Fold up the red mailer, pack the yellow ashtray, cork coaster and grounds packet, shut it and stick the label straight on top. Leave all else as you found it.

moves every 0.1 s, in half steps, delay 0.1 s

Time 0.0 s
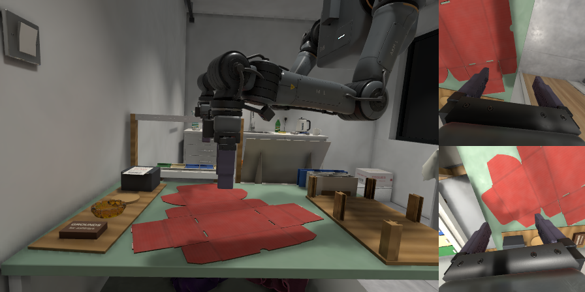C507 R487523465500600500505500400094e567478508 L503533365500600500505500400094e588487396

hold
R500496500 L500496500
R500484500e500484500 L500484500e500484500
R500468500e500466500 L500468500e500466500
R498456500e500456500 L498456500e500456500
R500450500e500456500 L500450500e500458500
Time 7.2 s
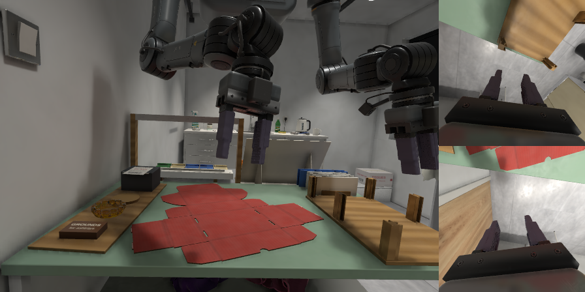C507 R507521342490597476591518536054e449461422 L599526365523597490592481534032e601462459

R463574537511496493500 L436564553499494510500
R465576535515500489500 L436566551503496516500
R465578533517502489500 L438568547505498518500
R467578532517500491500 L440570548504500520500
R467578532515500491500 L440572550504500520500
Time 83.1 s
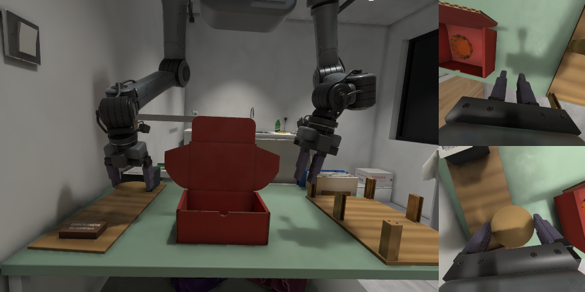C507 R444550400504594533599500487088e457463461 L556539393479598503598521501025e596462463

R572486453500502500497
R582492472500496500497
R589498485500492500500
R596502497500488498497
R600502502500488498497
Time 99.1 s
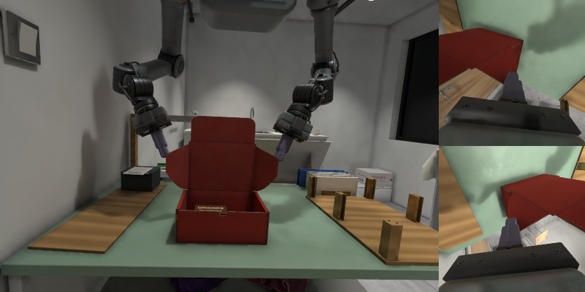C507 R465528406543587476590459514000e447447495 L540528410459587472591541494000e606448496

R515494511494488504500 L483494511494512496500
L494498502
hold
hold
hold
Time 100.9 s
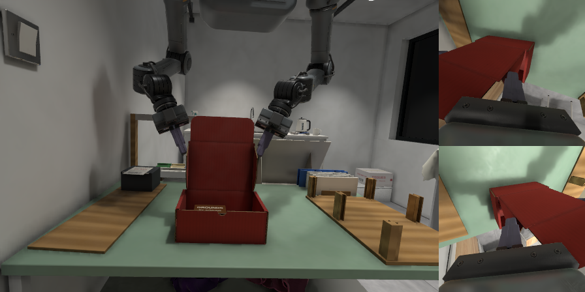C507 R476527409543587475590462523000e453445498 L528527412460587472592538486000e600450496

R513512457 L495512458
R515516459 L495516460
R515518457e505530458 L495520460
R517522455 L497524456
R518526453 L497528456500500502500
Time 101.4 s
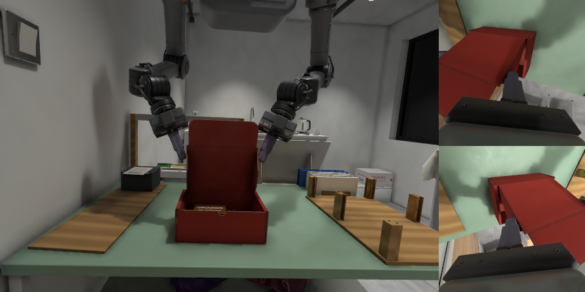C507 R476530398542587476590463523000e452452488 L529530400460587472592538486000e596456487

R517530455 L497530456
R517534457 L497534460
R515538463 L497536464
R512540469 L496538470
R512538477 L494536475
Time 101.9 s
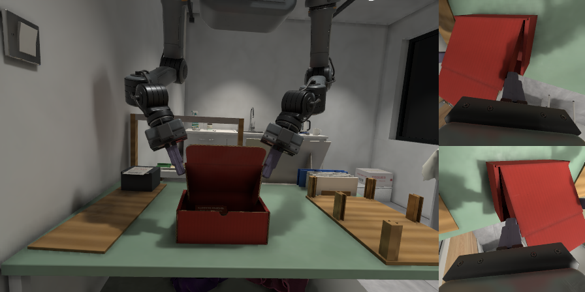C507 R478539387543587476590463523000e452458477 L530539390460587472592538486000e593460477

R511524487 L493522485
L494506494
hold
R508502501500498498500
hold
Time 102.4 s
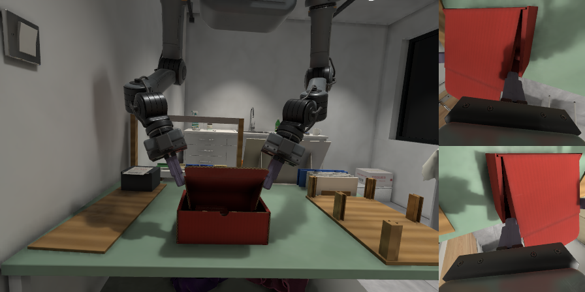C507 R478543384543587476590462523000e451459474 L530543387460587472592538486000e592461475

hold
R492500499 L512498499
R476500496 L526496506500498502500
R475500486506504502500 L524484530510488505500
R480496476512506507500 L512472559517478507500
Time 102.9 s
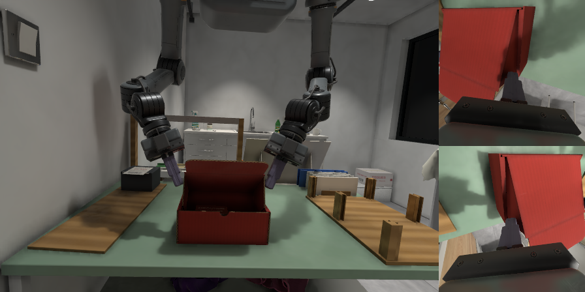C507 R475543384543587476589462523000e450459472 L533542388459587472591539488000e593460478

R484494473515506507500 L502464576517480507500
R484494473515506507500 L492464584512486505500
R484494471515506507500 L467472570506492502500
R486494473515508507500 L440482552
R486496469514508507500 L414490525
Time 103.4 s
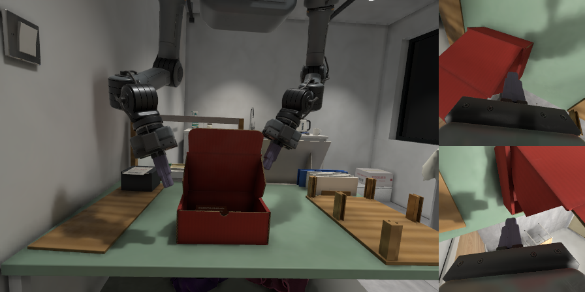C507 R471541376536592486593466512000e450462460 L529534408459588477590544506000e591453494

R488500467513506509500 L405500505
R491502465511502511500 L433510481
R497504462509500513500 L473516464
R503510460509500515500 L497524460
R503514458507498517500 L503532460
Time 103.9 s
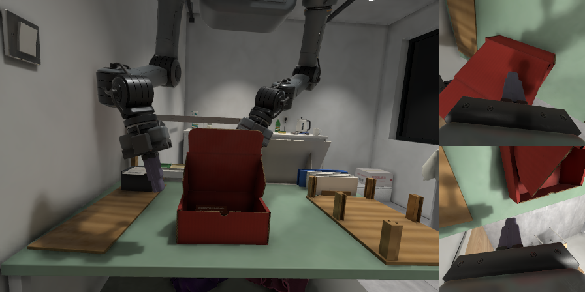C507 R469542367526596495596474506000e450464447 L513536405459588477590544505000e583457487

R501514458507498517500 L503540462
R501512462507498517500 L502544468
R502506476 L502546474
R507502492 L501546482
R536504503 L501542488
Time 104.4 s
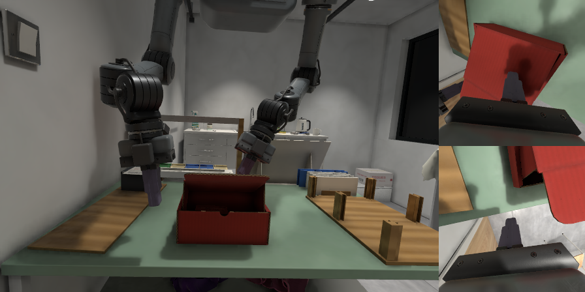C507 R470545358514599501599486506000e448464437 L513547396458588476590544505000e579461478

R572504500 L500536494
R588504499 L502522498
R588506499
R586508499
R584512500
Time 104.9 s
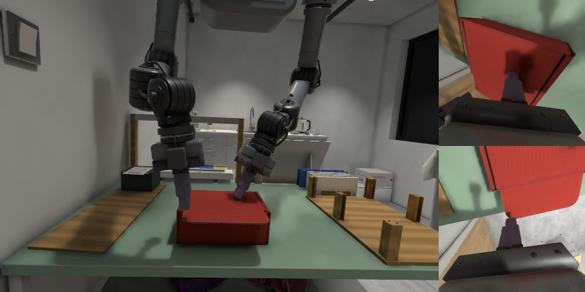C507 R490546358514599501599486506000e454464434 L513553394458588476590544505000e578462475

R574532498
R556550498 L500498504
R528534498 L494482526502502498500
R508512499 L488468551504502494500
R500502502500500500500 L478480575507502490500
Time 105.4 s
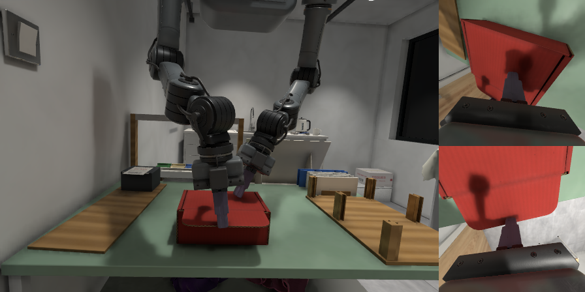C507 R505554357514599500599486506000e457463428 L513550398459589478590543505000e579460479

L471500584509504489500e508490529
L470516582509504489500
R500504502 L471530568509504491500
R498518506 L471554542511504493500
R497534510 L475572514511504493500
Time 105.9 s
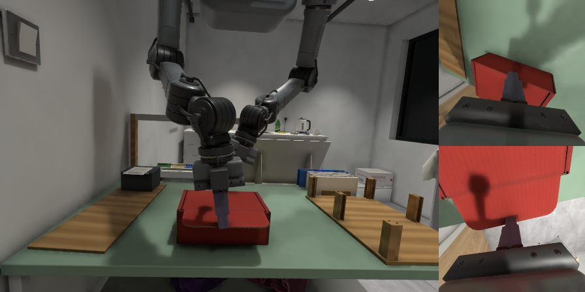C507 R505555358514599500599486506000e457463427 L505554418467593487594534505000e577459482

R499540516 L484554495
R498538522 L493526489502500498500
R498528520 L500510494
hold
hold
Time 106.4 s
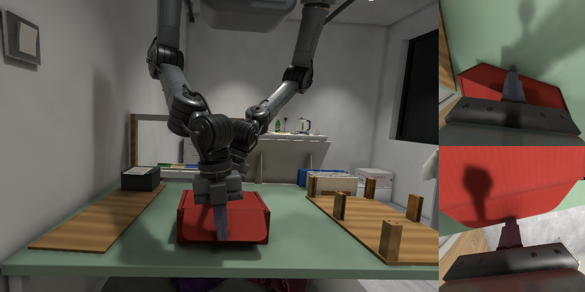C507 R504563361514599500599486506000e457463427 L502564417470595491595531506000e572461476

hold
R497516510
R497530516
R497538514504500500500
R499534508508500501500 L500500498500500500500
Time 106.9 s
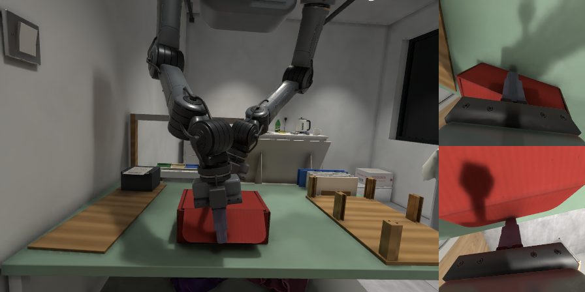C507 R504567363514599501599486506000e458462425 L502564417470595491595531505000e572461476

R499510514516498501500
R500484522522498502500
R500462524522498502500
R502448526520496502500
R502446528518496501500
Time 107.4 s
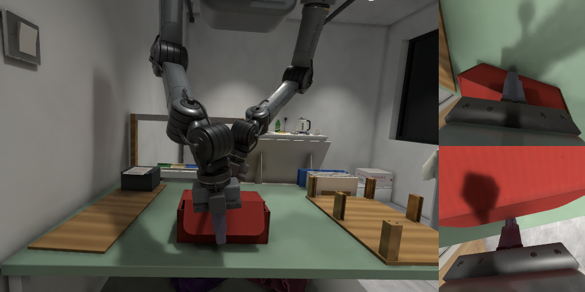C507 R504564367513598516599486505000e462462424 L502564418470595491595531505000e572461476

R500450526516498499500
R500460520512498499500
R499474516 L502494496
R499486508504500500500 L510466499496500504500
L520434498493498508500
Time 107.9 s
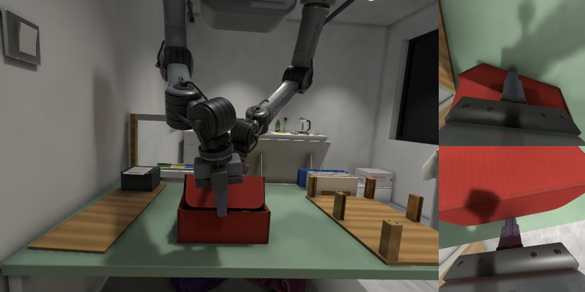C507 R503553372512596525599486506000e465463430 L502562417469595491595531505000e574461478

R502500500 L525420484491498511500
L523424464491498511500
L514452449493498510500
L504480446498498506500
L501494464498498504500
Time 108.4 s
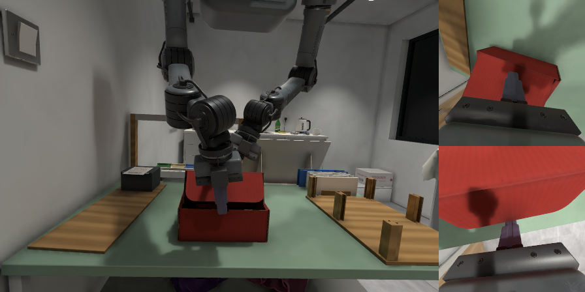C507 R504553372512596526599486505000e465463429 L507546409461591484592540505000e578459483

hold
L502502494
hold
R502500504498500500500 L500500498
R501502514490500501500 L500500504500498500500
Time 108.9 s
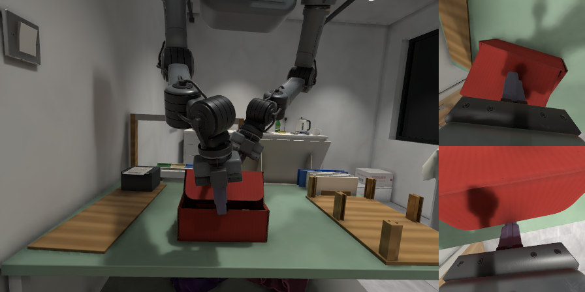C507 R503553372512596526599486505000e465463430 L507545407460590484591541505000e578459483

R500504526482500501500 L497502512500496500500
R499504536476500498500 L497504512
R499502534476502498500
R500500524484502499500 L500510498
L500516494
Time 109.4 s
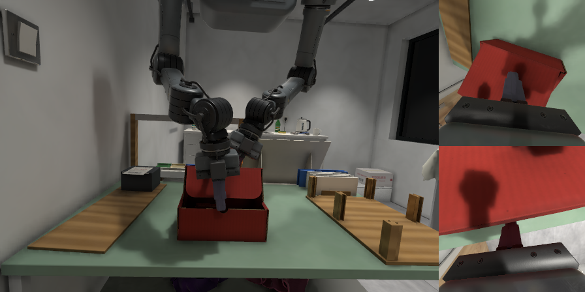C507 R503553379513599508599487507000e453464443 L507545408461590483591541506000e578459484

L501520492
R502496498 L500520494
R502494478 L500518496
R495488460 L500514496
R459474455500500504500 L500514494
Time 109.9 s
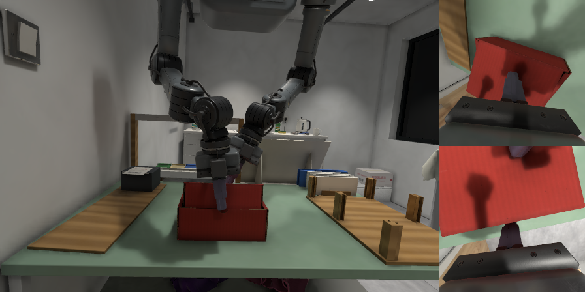C507 R503552374513599507599487507000e455464440 L507549406461590483591541506000e577460481

R418466470499500508540e484498501 L501510490
R397466488501506510540e477498516 L502496472
R398472502503516512540e482500529 L504482446
R400484522503532514540 L506478428
R400494543505546516540 L505486432
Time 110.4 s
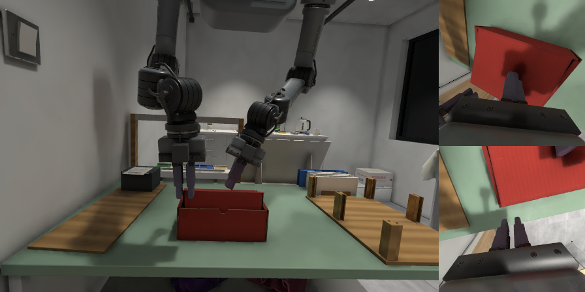C507 R478544372504600507600496494029e450464447 L508547395461590483591541506000e574461475

R400498554507552519539 L501504456
R400498554505552518500 L502522478
R401498557505552516500 L501530492
R401498557505552516500 L500530496
R403498557505552516500 L500526498
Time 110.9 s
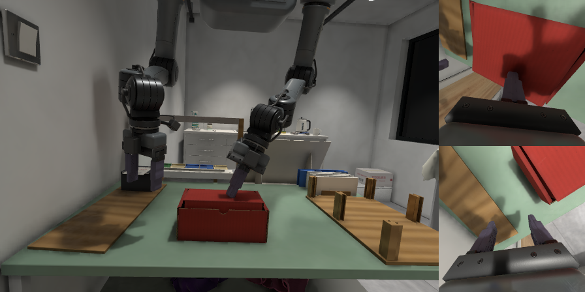C507 R450543387493599513584513447068e447461463 L508552389461590483591541506000e572463468

R407500561507552517500 L500520500
R422504570513552517500 L500516500
R435510583521550518500 L500512500
R452514599527548516500
R466518610533548515500 L502502500500500500540
